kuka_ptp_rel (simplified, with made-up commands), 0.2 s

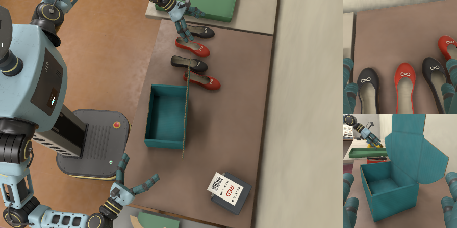R joints -15 40 21 113 122 -64 16, 447 -244 197, 47 88 -7, 88 -47 6, 112, tips 19 -66 131, 19 66 131, -19 66 131, -19 -66 131. L joints 52 78 -56 98 81 -39 90, 597 386 154, 71 -21 -67, -31 -95 -2, 112, tips 19 66 131, 19 -66 131, -19 -66 131, -19 66 131. Torso joints 647. Base. Camera 610 -378 1158, -7 33 -94, 100 9 -4

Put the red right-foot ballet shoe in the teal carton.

L: PTP_REL {A1 0.36, A2 -0.51, A3 0.27, A4 -0.20, A5 1.27, A6 -1.67, A7 -0.98}
